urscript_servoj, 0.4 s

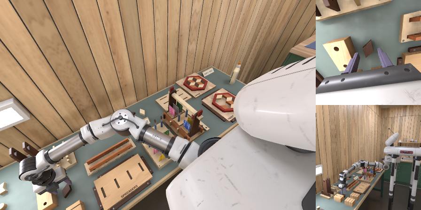R joints -19 97 -104 68 -78 80 84, 631 500 56, 1 0 -100, 2 -100 0, 54. Torso joints 670. Base. Camera 185 235 809, 58 -38 -72, -57 -82 -4
servoj([-0.3332, 1.6996, -1.8234, 1.1947, -1.3609, 1.3892, 1.4705])
rq_move(130)
set_torso([0.670])
set_base([0.000, 0.000, 0.0000])

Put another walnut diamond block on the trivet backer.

servoj([-0.3390, 1.6735, -1.8385, 1.1929, -1.3788, 1.3647, 1.4576])
set_base([0.000, 0.000, -0.0001])
